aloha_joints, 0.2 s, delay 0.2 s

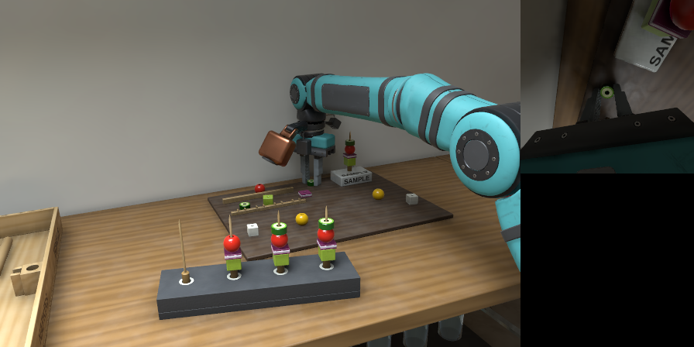R joints -20 32 62 0 86 -119, 908 315 25, 0 0 -100, -65 -76 0, 24. Base. Camera -182 475 419, 95 -3 -32, -4 -100 -5
[-0.356, 0.551, 1.081, 0.002, 1.504, -2.073, 0.22, 0.000, 0.000, 0.000]

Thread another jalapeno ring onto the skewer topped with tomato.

[-0.386, 0.495, 1.109, 0.002, 1.531, -2.042, 0.20, 0.000, 0.000, 0.000]
